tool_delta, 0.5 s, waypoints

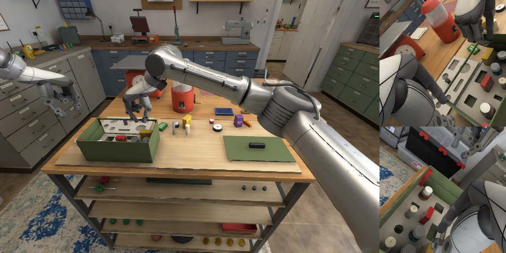R -179 318 476, -3 100 1, -100 -3 4, 2, tips 16 37 133, 17 63 134, 7 47 79, -11 44 70. L -380 257 436, 0 100 0, -51 0 -86, 10, tips 15 -32 134, 16 -70 136, 7 -47 80, -11 -44 71. Base. Head 3 36. Camera 1301, 0 59 81, 100 0 0

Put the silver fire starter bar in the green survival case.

R429411506502500500504t500497501i500503502m500500502r500500501 L500500500500500500499t500501500i500500500m500500500r500500500 B500500500
